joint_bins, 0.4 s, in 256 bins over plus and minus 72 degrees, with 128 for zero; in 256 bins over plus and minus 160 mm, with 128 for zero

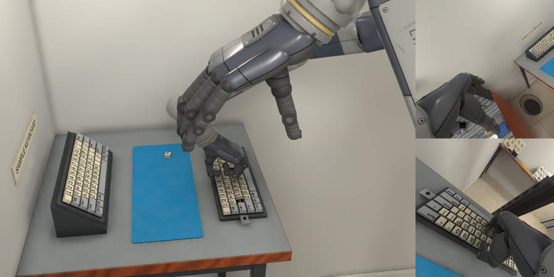R joints 34 65 -95 57 82 -105 -160, 445 -258 22, 5 1 -100, -99 -11 -5, 11, tips 17 29 106, 17 66 108, 6 44 74, -10 40 66, -22 40 59. L joints 53 94 -36 99 75 -115 35, 456 274 474, 0 0 -100, -100 0 0, 96, tips 15 12 123, 21 -106 124, 4 -106 125, -12 -107 122, -28 -104 102. Torso joints 675. Base. Camera 498 743 750, -1 -85 -52, -100 1 0

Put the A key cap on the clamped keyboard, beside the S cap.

127 128 140 109 136 125 142 28 128 128 128 128 128 128 128 128 128 128 128 128 128 128 128 128 128 128 128 128 128 128 255 128 128 128 128 128 128 128 128 128 128 128 128 128 128 128 128 128 128 128
